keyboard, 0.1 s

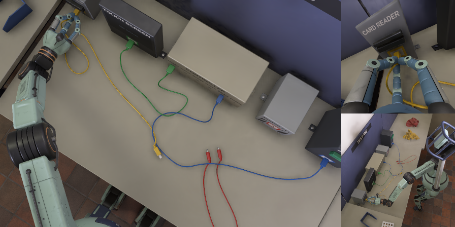R -339 1130 469, 46 17 87, 44 81 -39, 5, tips 0 -8 145, 5 5 144, -15 4 147. Base. Camera 1184, 0 99 11, 100 0 0

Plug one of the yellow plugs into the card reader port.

> z4
